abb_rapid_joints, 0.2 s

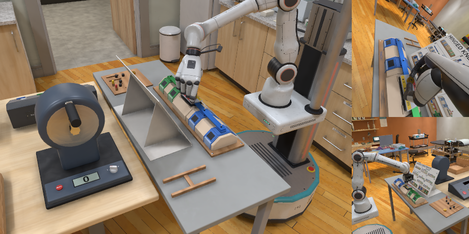R joints 16 4 112 24 67 -110, 554 0 91, 0 0 -100, 58 81 0, 7, tips 24 45 154, 26 84 156, 9 62 92, -14 58 83, -31 59 74. Torso joints 321. Base. Camera 1107 1013 825, -34 -73 -59, -91 41 2
MoveAbsJ [15.7,4.3,112.2,23.7,67.5,-110.2], vmax, fine, tool0;
g_MoveTo 6.7;
Set_thumb [24.2,44.9,154.0];
Set_index [25.7,84.1,155.9];
Set_middle [9.4,61.8,92.3];
Set_ring [-13.8,58.1,82.5];
Set_little [-30.5,58.5,74.3];
Set_torso [320.6];
Set_base [0.0,0.0,0.0];

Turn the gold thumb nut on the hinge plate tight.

MoveAbsJ [15.3,2.1,114.8,25.6,62.0,-103.1], vmax, fine, tool0;
g_MoveTo 0.0;
Set_thumb [25.8,57.6,148.7];
Set_index [28.0,70.9,149.5];
Set_middle [9.4,63.5,89.9];
Set_ring [-14.3,59.3,80.2];
Set_little [-30.2,58.8,73.3];
Set_base [0.1,0.0,0.0];
